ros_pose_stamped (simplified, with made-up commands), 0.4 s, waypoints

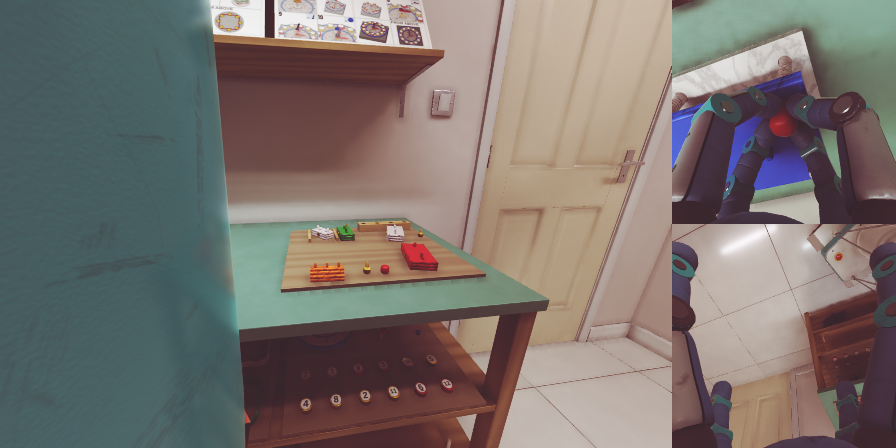R 273 -391 1246, 0 0 -100, 0 100 0, 126, tips 0 -73 123, 72 0 123, 0 72 123, -72 0 123. L -50 799 921, 0 -1 -100, -100 -2 0, 11, tips 0 12 122, 12 0 121, 0 -12 123, -12 0 122. Base. Head 60 16. Camera 124 79 1036, 49 83 -27, 86 -51 0
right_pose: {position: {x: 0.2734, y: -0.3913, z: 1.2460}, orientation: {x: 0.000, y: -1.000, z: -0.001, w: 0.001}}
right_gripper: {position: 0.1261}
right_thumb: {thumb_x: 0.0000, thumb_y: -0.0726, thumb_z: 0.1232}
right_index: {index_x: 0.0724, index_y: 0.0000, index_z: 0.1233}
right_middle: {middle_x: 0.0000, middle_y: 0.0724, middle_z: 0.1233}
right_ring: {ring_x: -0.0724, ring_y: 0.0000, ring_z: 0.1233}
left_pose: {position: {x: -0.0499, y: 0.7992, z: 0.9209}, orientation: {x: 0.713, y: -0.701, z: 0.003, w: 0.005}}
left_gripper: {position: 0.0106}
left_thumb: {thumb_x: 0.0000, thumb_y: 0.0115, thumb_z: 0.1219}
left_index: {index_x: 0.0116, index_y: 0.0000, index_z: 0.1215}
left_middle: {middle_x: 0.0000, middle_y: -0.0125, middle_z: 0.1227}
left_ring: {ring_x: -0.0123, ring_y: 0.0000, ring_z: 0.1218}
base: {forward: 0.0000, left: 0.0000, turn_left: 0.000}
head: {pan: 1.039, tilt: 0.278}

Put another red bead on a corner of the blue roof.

right_pose: {position: {x: 0.2730, y: -0.3896, z: 1.2468}, orientation: {x: 0.000, y: -1.000, z: 0.000, w: 0.000}}
right_ring: {ring_x: -0.0723, ring_y: 0.0000, ring_z: 0.1233}
left_pose: {position: {x: -0.0499, y: 0.7996, z: 0.9150}, orientation: {x: 0.713, y: -0.701, z: 0.004, w: 0.006}}
left_gripper: {position: 0.0000}
left_thumb: {thumb_x: 0.0000, thumb_y: -0.0023, thumb_z: 0.1131}
left_index: {index_x: -0.0093, index_y: 0.0000, index_z: 0.1087}
left_middle: {middle_x: 0.0000, middle_y: 0.0090, middle_z: 0.1081}
left_ring: {ring_x: 0.0088, ring_y: 0.0000, ring_z: 0.1087}
base: {forward: -0.0002, left: 0.0000, turn_left: 0.000}
head: {pan: 1.037, tilt: 0.279}
